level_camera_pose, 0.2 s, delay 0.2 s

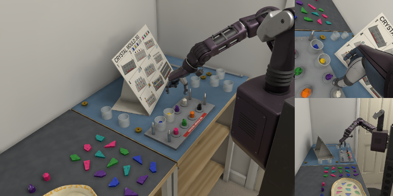R 84 634 955, 0 100 0, -99 0 15, 39, tips 12 4 104, 12 74 105, 5 37 62, -8 34 55, -18 33 50. Base. Camera 759, -3 57 82, 100 6 0
R521658489500600500401500515039t500500500i500500500m500500500r500500500l500500500 B500500500

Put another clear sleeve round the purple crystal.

R537656507500600500406500533039r500499500l501500499
